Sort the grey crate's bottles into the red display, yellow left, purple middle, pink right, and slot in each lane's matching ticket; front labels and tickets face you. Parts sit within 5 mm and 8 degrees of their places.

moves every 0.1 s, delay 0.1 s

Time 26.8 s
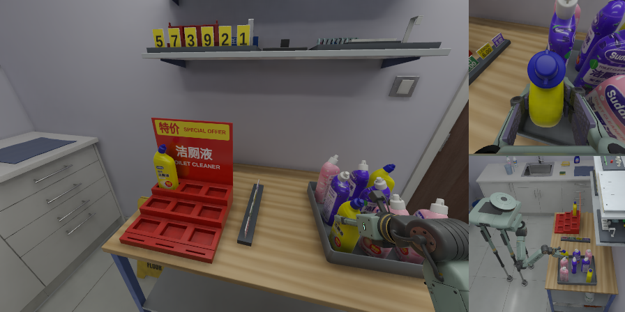C527 R589603351496563578600500506045e587624236

R490455503500494500500
R481452505500489500500
R468461510501486500500
R456472514501486500500
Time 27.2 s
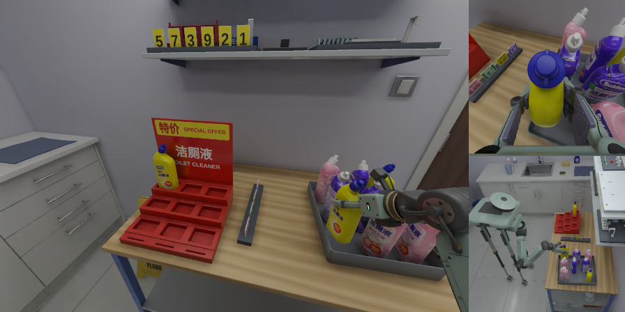C527 R584586353487563576599500517045e592612241

R448483516501487500500
R445488516501487500500
R444491516501488500500
R444493515500488500500e498493531
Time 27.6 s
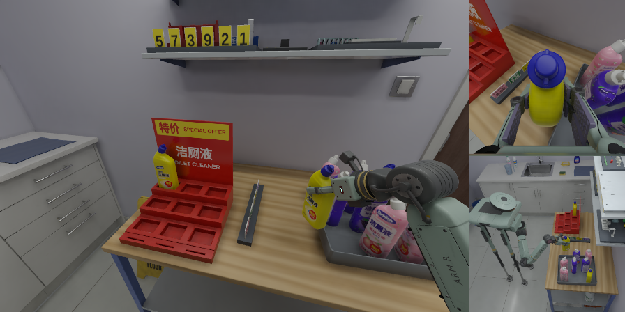C527 R562579359473563573594500535045e594605251

R444493515500489500500e496493534
R446494514500489500500
R445495514500489500500
R444495514500489500500
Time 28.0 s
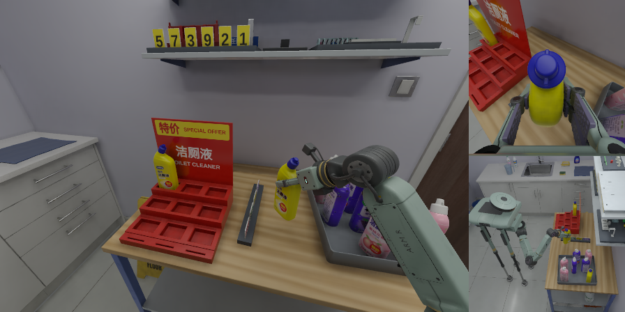C527 R540577366462563567587500549045e593602265

R443495514500490501500
R444496514500490501500
R446496513501490500500
R445496513501490500500
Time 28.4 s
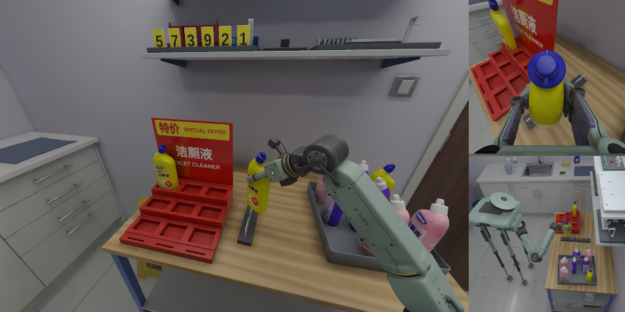C527 R516576372452563561579501562045e589597279

R445496513501490500500
R445497513500490500500e478493538
R445498512500490501500e475494537
R445499511500490501500
